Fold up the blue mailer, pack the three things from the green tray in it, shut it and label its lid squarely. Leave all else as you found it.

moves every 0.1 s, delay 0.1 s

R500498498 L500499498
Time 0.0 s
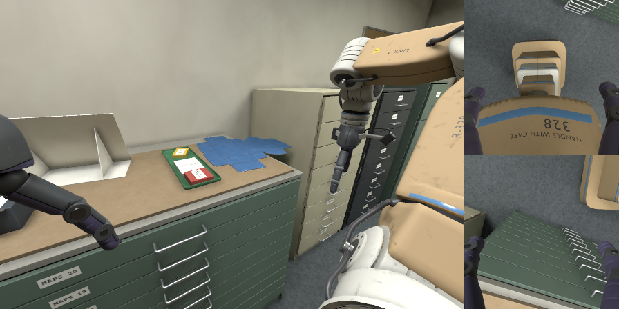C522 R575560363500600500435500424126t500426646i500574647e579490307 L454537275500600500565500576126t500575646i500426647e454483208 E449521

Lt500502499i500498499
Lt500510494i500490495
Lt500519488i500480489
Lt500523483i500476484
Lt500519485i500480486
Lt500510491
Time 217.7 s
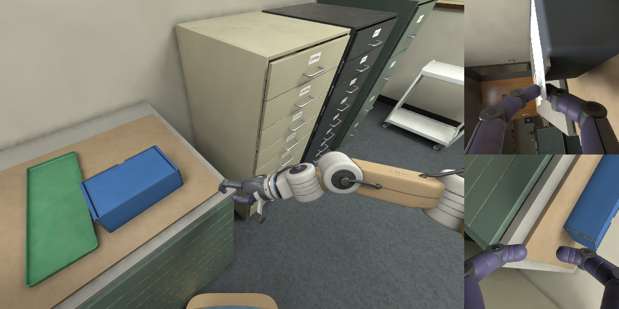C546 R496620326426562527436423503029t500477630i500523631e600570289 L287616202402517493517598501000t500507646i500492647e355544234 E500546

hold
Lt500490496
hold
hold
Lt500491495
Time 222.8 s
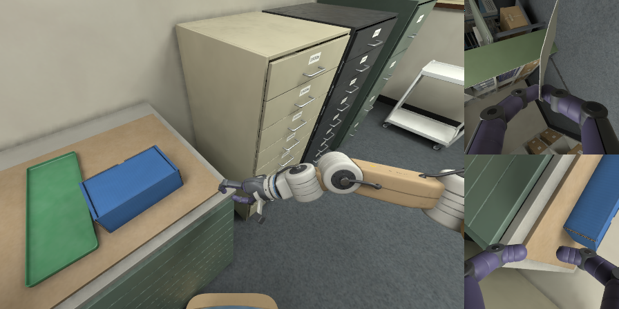C546 R496620326426562527436423503029t500477630i500523631e600570289 L386619192525553419506582556000t500506645i500494646e355531238 E500546

L530499545502480497500
L527498547502480498500
L525496548502480498500
L524493551501480498500
L521491552500480498500
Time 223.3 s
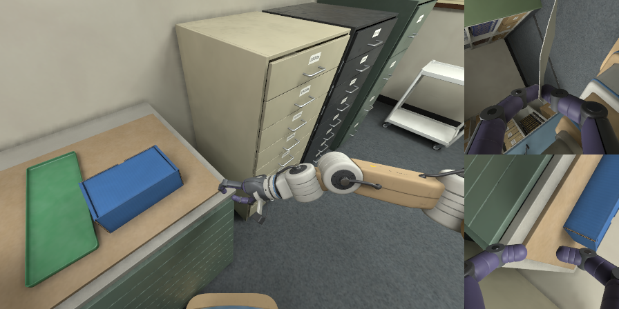C546 R496620326426562527436423503029t500477630i500523631e600570289 L401618217553554435489581558000t500506645i500494646e355531238 E500546

L517490551500480498500
L515488552500480498500
L513485552499480497500
L511484551499481497500
L508482551498482496500
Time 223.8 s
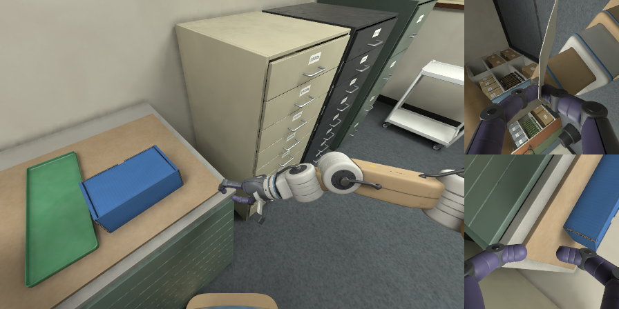C546 R496620326426562527436423503029t500477630i500523631e600570289 L410612244573551456473582550000t500506645i500494646e355532238 E500546

L506480550498482495500
L505478549499483494500
L503476550499483494500
L502475549499485493500
L500474549499486493500
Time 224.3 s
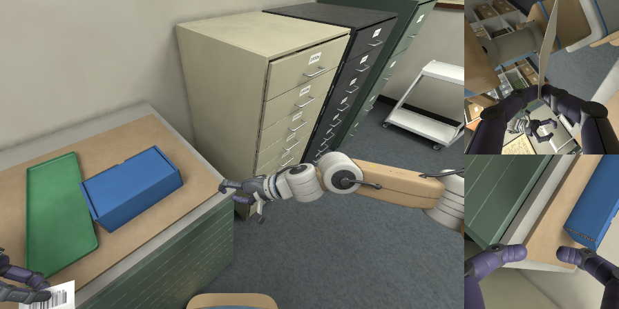C546 R496620326426562527436423503029t500477630i500523631e600570289 L413601272588543478467587537000t500506645i500494646e355535240 E500546

L499474549500487493500
L499475550501488493500
L499478549502489493500
L499481551502490494500e506525527
L499485552503491496500e508519533
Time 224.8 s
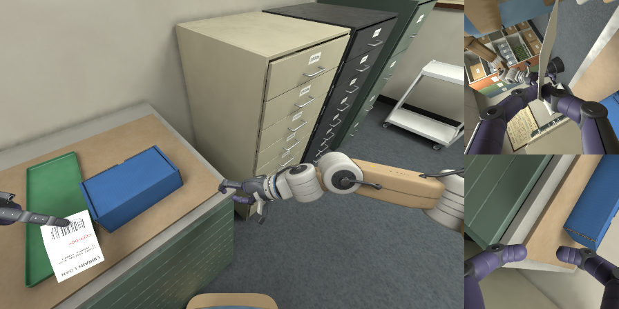C546 R496620326426562527436423503029t500477630i500523631e600570289 L413589299595531498471590531000t500506645i500494646e357546248 E500546

L500488553505492498500e510511536
L501494553507493500500e511504539
L501498554508494503500e514497540
L501499555509495505500e518492541
L501499550509495506500e518492538
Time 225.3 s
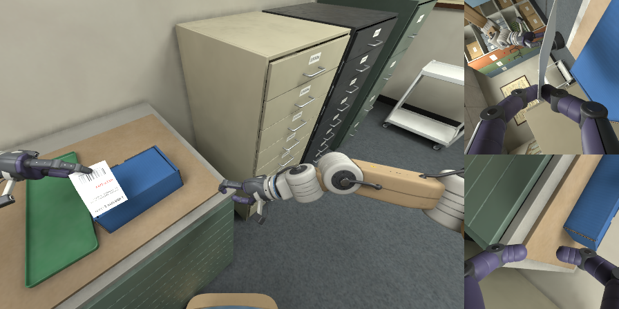C546 R496620326427562527436423503029t500477630i500523631e600570289 L413585328595529512468588536000t500506645i500494646e364547268 E500546

L501499532507496505500e513495525
L501500510e505500510
Le501501502
hold
hold
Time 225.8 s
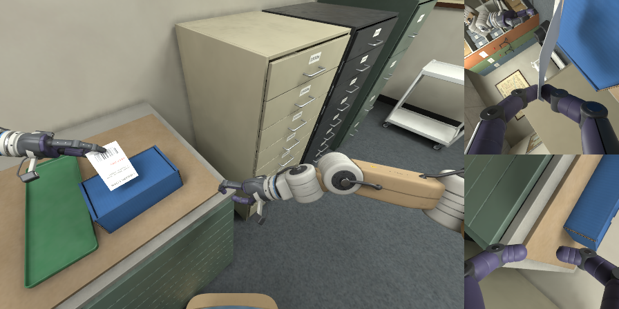C546 R496620326426562527436423502029t500477630i500523631e600570288 L413585339593533518463583542000t500506645i500494646e367546273 E500546

L502499499
hold
L502503498
L501511498500501500500
L501518499
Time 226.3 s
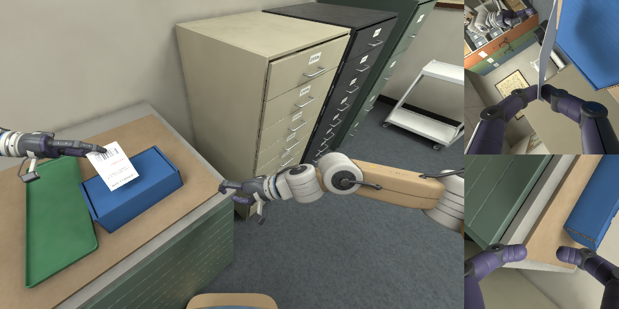C546 R496620326426562527436423503029t500477630i500523631e600570288 L413587339593533518463583542000t500506645i500494646e367546274 E500546

L501520500500501500500
L500519500
L498516502
L496515504
L494514506
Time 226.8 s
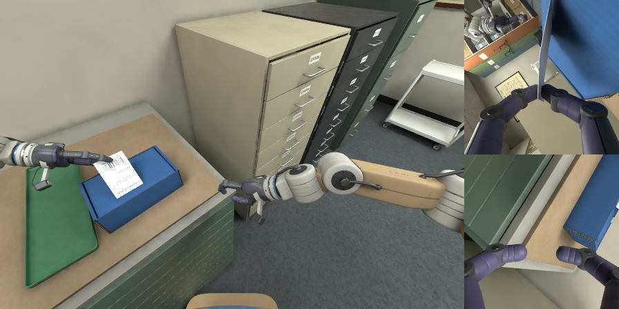C546 R496620326426562527436423503029t500477630i500523631e600570288 L412596340593532516464583542000t500506645i500494646e371548279 E500546

L495513506
L496512505
L499509502504500503500t500496499i500508497
L502503498509500508500t500501500i500501500
L504499495513499512500t500502500i500498500
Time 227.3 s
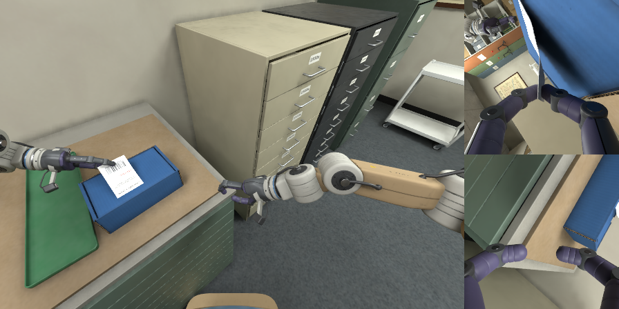C546 R496620326426562527436423503029t500477630i500523631e600570288 L409604344593533516463582544000t500506645i500494646e376551284 E500546

L504497493514500513500t500504500i500496500
L504498493514500514500t500500499i500499500
L504499495514500514500t500502500i500497500
L504499496515500513500t500508500i500493500
L503500496514500513500t500510501i500492500
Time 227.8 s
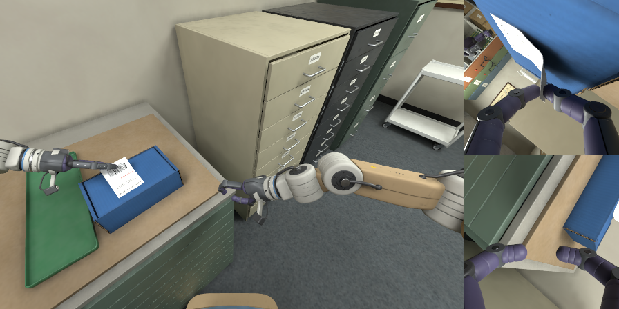C546 R496620326426562526436423502029t500477630i500523631e600570289 L411605342582549528446555563002t500509645i500491646e364552266 E500546

L503502496514500513500t500511501
L503503497514500512500t500508501
L503503498515500512500
L503503498515499513500
L503504497514499513500t500501501
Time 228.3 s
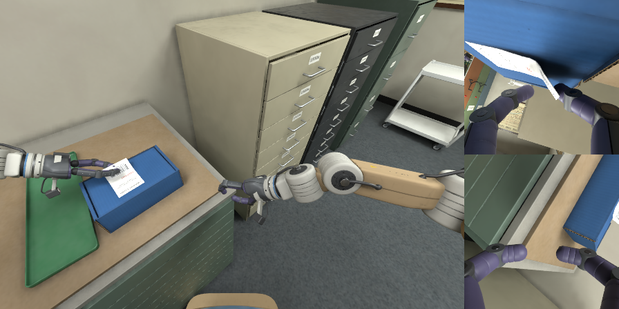C546 R496620326426562527436423502029t500477630i500523631e600570289 L411607342571557542437524574022t500522646i500483646e359550256 E500546

L502504497514500513500t500500501
L502505498514500512500t500499501
L502505498514500512500t500497500
L502505498514500513500
L503504497514500513500t500495499
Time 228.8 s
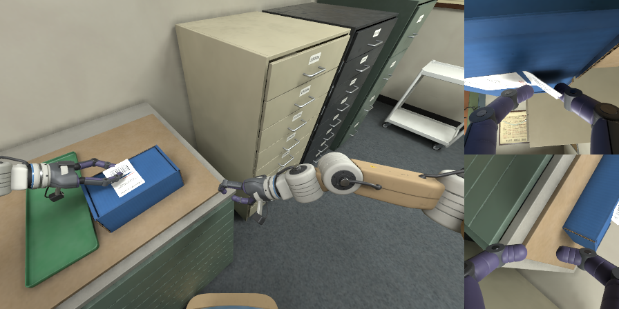C546 R496620326426562527436423503029t500477630i500523631e600570289 L411610342557558558435489575022t500522647i500483646e357548249 E500546

L503502497511500510500t500499499i500497500
L501502499505500505500i500496500
L499502500t500503499i500492501
L498501502499500499500i500490501
L497501502498500499500t500508500i500486502
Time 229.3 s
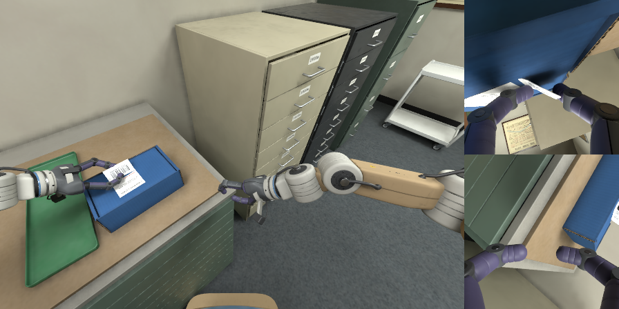C546 R496620326426562527436423502029t500477630i500523631e600570289 L411610342551556566437472572021t500521646i500483645e356548248 E500546

L496501502498500499500t500510500i500485502
L496500502498500499500t500514500i500481502
L497500502497500499500t500514501i500479503
L499501501497500499500i500476502
L500502500497500499500t500501501i500478502
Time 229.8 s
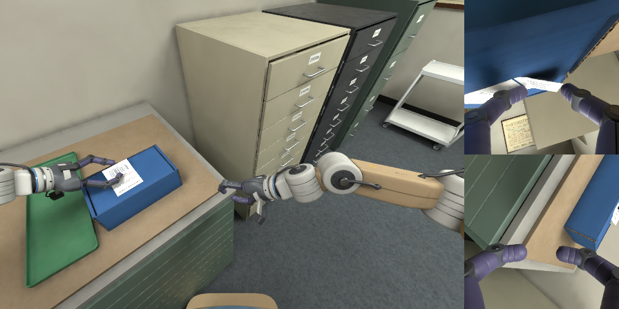C546 R496620326426562527436423502029t500477630i500523631e600570289 L409610344552557564436477573044t500534645i500474645e357548249 E500546

L500502500498500499500t500500501i500477501
Lt500499500i500478501
L501503499i500479502
hold
hold
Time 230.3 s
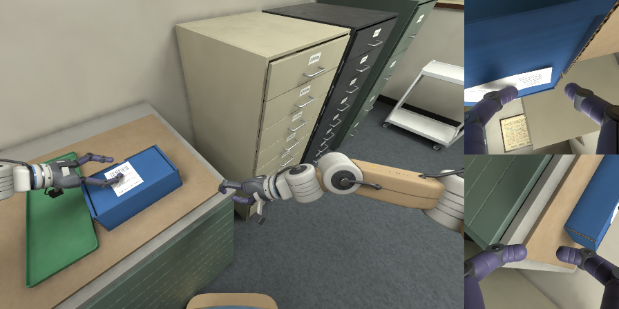C546 R496620326426562527436423503029t500477630i500523631e600570289 L408609346553557563435478573054t500534646i500464645e357549250 E500546

Li500484502
Li500485502
hold
Li500486502
L505500497498502500500
L508493497497503499500i500487501
L512490492496502498500i500489501
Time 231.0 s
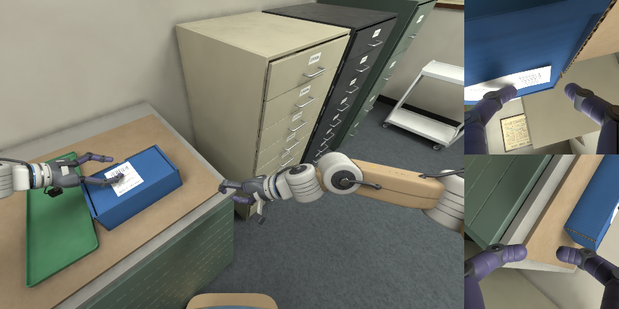C546 R496620326426562527436423503029t500477630i500523631e600570289 L409609345554557561437480575059t500534646i500459648e357548250 E500546

L519493482497501497500i500499500
L518502479497501497500i500511499
L512511485i500513498
L506512493i500511499
hold
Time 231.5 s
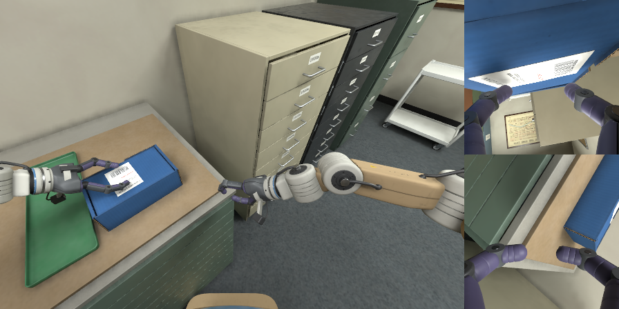C546 R496620326426562527436423502029t500477630i500523631e600570289 L416609338558558558437486577056t500534646i500462647e357548248 E500546

L500504499496500499500i500504500
L498502500491500494500
L498502501487500490500
L498502501486499488500
L500500500489500491500
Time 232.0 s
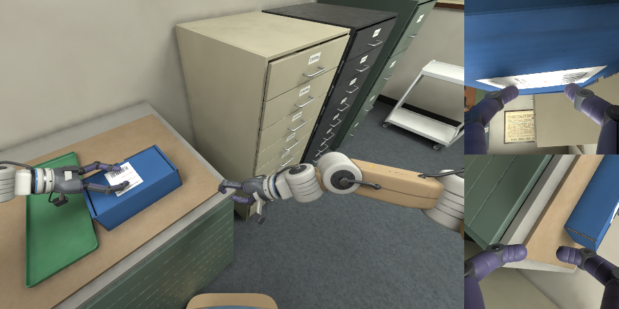C546 R496620326426562526436423503029t500477630i500523631e600570289 L415610338563559551437501578052t500534646i500466646e357549251 E500546

L501500497494500496500
L501497497i500499500
L501489497
L501474498
L501460499
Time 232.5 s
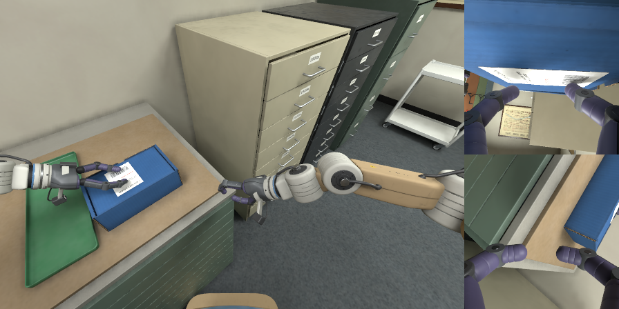C546 R496620326426562527436423503029t500477630i500523631e600570289 L415609338568558545437514576052t500535646i500466646e358549252 E500546

L504459495
L510464488
L515472482
L516475480
L512480484
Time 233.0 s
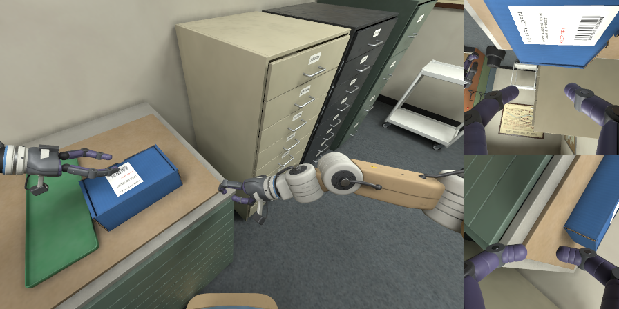C546 R496620326426562527436423503029t500477630i500523631e600570289 L418591334567558545437514576052t500535646i500466646e356543247 E500546

L507490491
hold
hold
hold
hold
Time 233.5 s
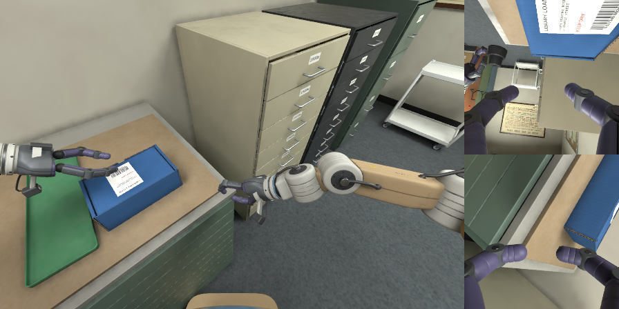C546 R496620326426562527436423503029t500477630i500523631e600570289 L421586330568558545437514576052t500535646i500466646e356540245 E500546

L501498498
L502498497
hold
hold
L501498499
hold
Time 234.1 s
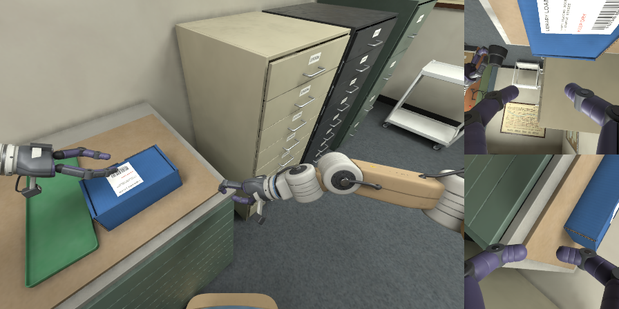C546 R496620326426562527436423503029t500477630i500523631e600570289 L422586330568558545437514576052t500535646i500466646e356540244 E500546

hold
hold
hold
hold
hold
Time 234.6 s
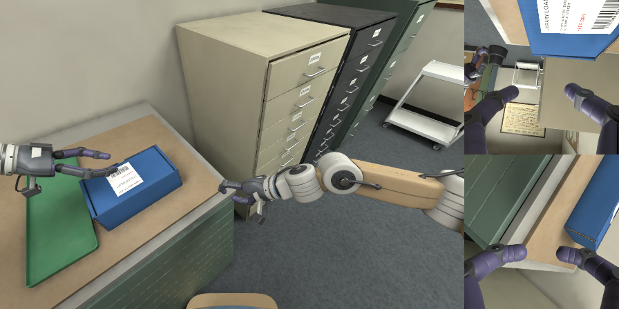C546 R496620326426562527436423503029t500477630i500523631e600570289 L422586330568558545437514576052t500535646i500466646e356540244 E500546

hold
hold
hold
hold
hold
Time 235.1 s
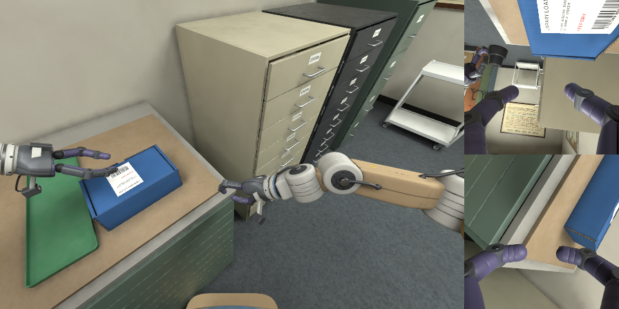C546 R496620326426562527436423503029t500477630i500523631e600570289 L422586330568558545437514576052t500535646i500466646e356540244 E500546

done
